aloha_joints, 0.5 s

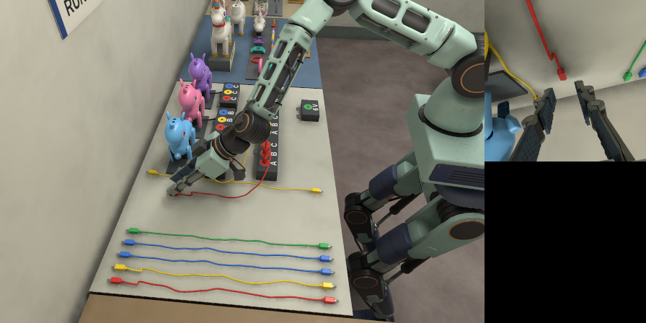R joints 9 65 42 96 -129 38 -70, 708 212 52, 70 10 -71, -13 99 0, 34. Torso joints 381. Base. Camera 419 800 749, 13 -70 -70, -98 -19 1
[0.158, 1.130, 0.736, 1.670, -2.258, 0.658, -1.219, 0.25, 0.381, 0.000, 0.000, 0.000]

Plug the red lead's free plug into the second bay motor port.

[0.151, 1.179, 0.724, 1.654, -2.317, 0.669, -1.180, 0.18, 0.381, 0.000, 0.000, 0.000]
